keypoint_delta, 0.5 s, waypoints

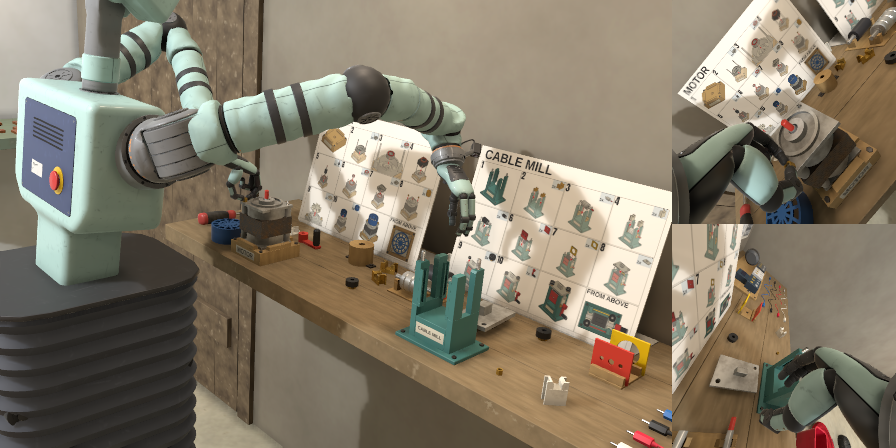R 258 435 1343, 0 100 0, 24 0 -97, 42, tips 13 12 104, 17 66 105, 3 66 105. L -177 490 1607, 0 100 0, -80 0 -60, 1, tips 17 -28 91, 15 -47 92, 5 -38 53. Base. Camera 612, 2 32 95, 100 -6 0

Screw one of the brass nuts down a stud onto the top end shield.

R501500499500501496498501505t500500500i500500500m500501500 L501501499496499496503499502t500504500i500498500m500501500 B500500500
